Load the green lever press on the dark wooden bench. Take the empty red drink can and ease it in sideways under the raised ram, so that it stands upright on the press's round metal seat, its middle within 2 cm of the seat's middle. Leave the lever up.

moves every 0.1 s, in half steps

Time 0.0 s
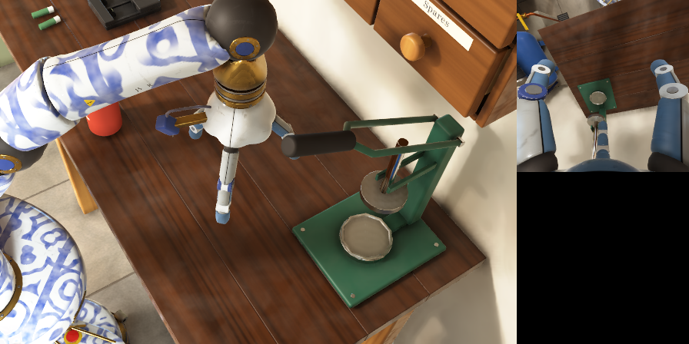C555 R504673373499600500522500598142t500418647i571541647m429541647e434650368

Rt500501500i499499500m501499500
Rt500500499i497498500m501500499
Rt500513504i485492505m501500499
Rt500514504i485492504m502499499
Rt500514504i486492504m503498500
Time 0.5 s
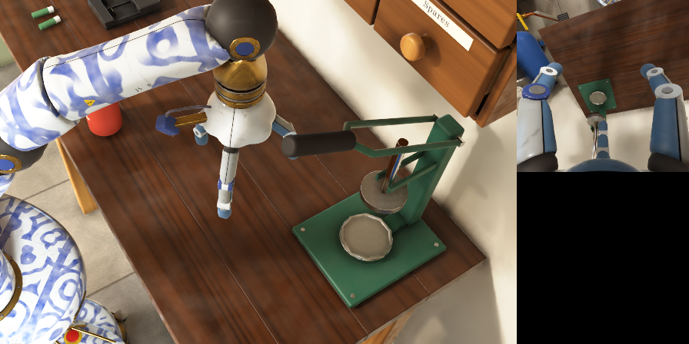C555 R504673373500600500522500598127t500430650i558533651m432540646e434650368

Rt500508501i491495501m504497500
Rt500506501i493496501m503498501
Rt500506500i495497499
Rt500506500i495497499
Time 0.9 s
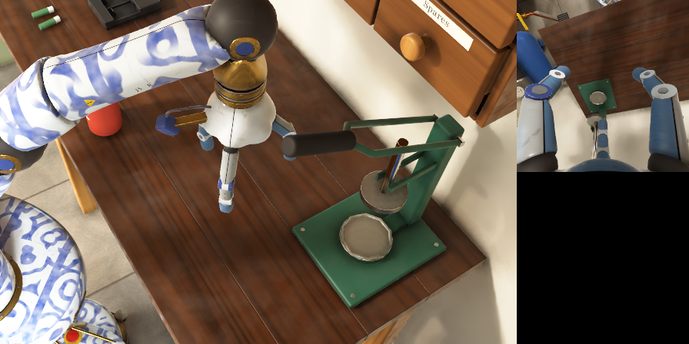C555 R504673373499600500522500598112t500439651i549528651m435537647e434650368

Rt500506500i496497499
Rt500506499i495497499
Rt500506499i495497499
Rt500506499i495497499
